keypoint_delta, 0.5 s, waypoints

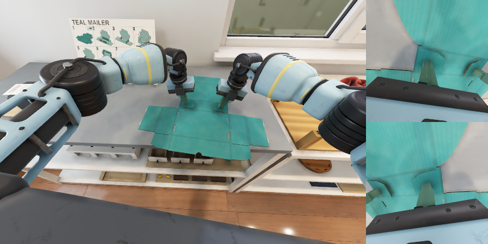R 177 432 438, -20 98 3, 97 21 -15, 0. L 11 434 465, 21 98 -3, 97 -21 -14, 0. Base. Head 9 52. Camera 453, 0 78 62, 100 0 0

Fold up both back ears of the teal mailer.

R523445479531507494532502494 L473443485470508504470503504 B500500500
